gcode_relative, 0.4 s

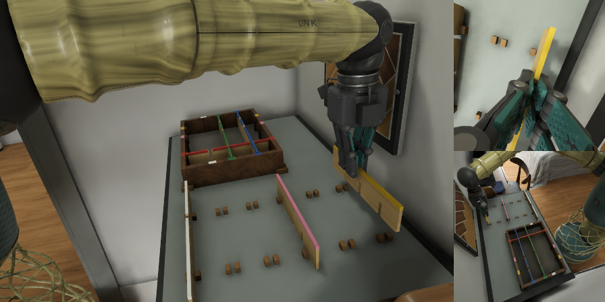R 956 -95 100, 0 0 -100, 100 8 0, 4. Camera 730 -582 410, 0 89 -45, 99 -6 -13

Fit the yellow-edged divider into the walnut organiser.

G91 G1 X-38.5 Y53.9 Z33.6 A-0.5 B-0.2 C12.3 S0.0
